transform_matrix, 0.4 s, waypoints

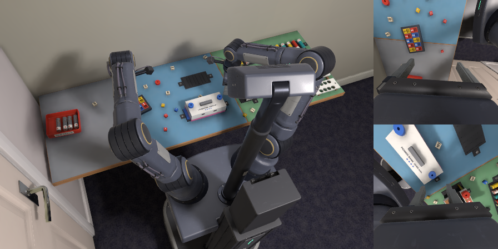R 386 -155 134, 1 0 -100, 88 -48 1, 53. L 371 266 230, 0 0 -100, -100 0 0, 110. Base. Camera -326 335 1202, 47 -21 -86, -35 -94 4
right matrix: 0.483 0.875 0.007 0.386 0.875 -0.483 0.000 -0.155 0.004 0.006 -1.000 0.134; gripper: 0.053
left matrix: 0.003 -1.000 0.000 0.371 -1.000 -0.003 -0.004 0.266 0.004 0.000 -1.000 0.230; gripper: 0.110
base: 0.000 0.000 0.000

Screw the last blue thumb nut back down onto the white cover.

right matrix: -0.017 1.000 0.001 0.382 1.000 0.017 0.001 -0.231 0.001 0.001 -1.000 0.182; gripper: 0.110
left matrix: 0.002 -1.000 0.000 0.371 -1.000 -0.002 -0.003 0.266 0.003 0.000 -1.000 0.230
